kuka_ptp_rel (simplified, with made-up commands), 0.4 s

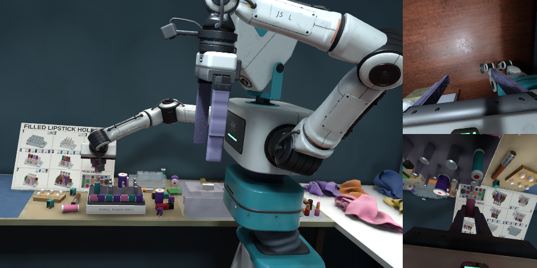R joints 89 42 -111 72 48 -97 -58, 560 -528 935, 5 -82 -57, 100 6 0, 27. L joints 13 136 9 100 140 -102 14, 306 398 1242, 0 0 -100, 0 -100 0, 128. Torso joints 375. Base. Camera 447 1082 1390, -18 -97 -18, -98 17 9

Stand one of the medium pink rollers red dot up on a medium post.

R: PTP_REL {A1 -2.15, A2 -1.03, A3 -0.26, A4 -1.30, A5 -0.77, A6 1.00, A7 1.33}
R: GRIP(0.4)
